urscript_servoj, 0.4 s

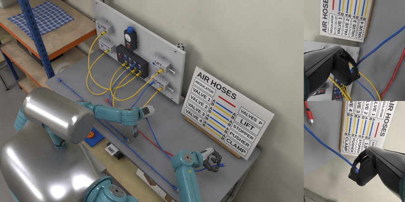R joints 52 61 -51 122 11 -83 12, 537 -387 173, 30 -74 -60, 93 37 2, 0, tips 18 37 107, 20 54 108, 6 45 62. L joints 58 10 -63 104 -3 -104 28, 539 70 130, 26 49 -83, -94 32 -11, 0, tips 16 -34 107, 19 -51 108, 6 -44 63. Torso joints 300. Base. Camera -99 -592 1337, 46 44 -77, 69 -72 0
servoj([0.8989, 1.0676, -0.8940, 2.1358, 0.1878, -1.4435, 0.2157]) # right
rq_move(255) # right
set_thumb([0.018, 0.037, 0.107]) # right
set_index([0.020, 0.054, 0.108]) # right
set_middle([0.006, 0.045, 0.062]) # right
servoj([1.0083, 0.1788, -1.0990, 1.8103, -0.0460, -1.8148, 0.4937]) # left
rq_move(255) # left
set_thumb([0.016, -0.034, 0.107]) # left
set_index([0.019, -0.051, 0.108]) # left
set_middle([0.006, -0.044, 0.063]) # left
set_torso([0.300])
set_base([0.000, 0.000, 0.0000])

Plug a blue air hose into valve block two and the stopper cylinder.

servoj([0.9454, 0.9727, -0.9550, 2.2598, 0.1838, -1.4847, 0.0590]) # right
set_thumb([0.019, 0.043, 0.103]) # right
set_index([0.020, 0.048, 0.105]) # right
servoj([1.0327, 0.3691, -1.0614, 2.0679, 0.1029, -1.7381, 0.2842]) # left
rq_move(254) # left
set_thumb([0.018, -0.043, 0.103]) # left
set_index([0.021, -0.042, 0.103]) # left
set_middle([0.006, -0.045, 0.063]) # left
